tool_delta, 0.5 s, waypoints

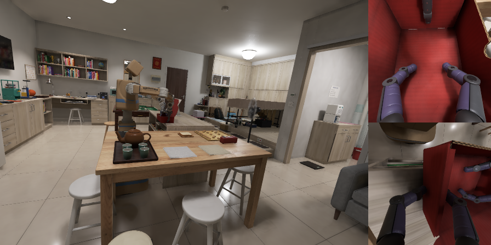R -172 354 1823, -15 91 39, -34 -42 84, 11, tips 0 -13 144, 0 14 146. L -219 368 1945, 24 75 -61, -93 0 -36, 54, tips 0 36 146, 0 -35 147. Base. Camera 386, 2 19 98, 100 -9 0

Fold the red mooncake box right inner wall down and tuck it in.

R499500498500500500490t500520489i500472483 L488501510500498500485t500490499i500496502 B500500500
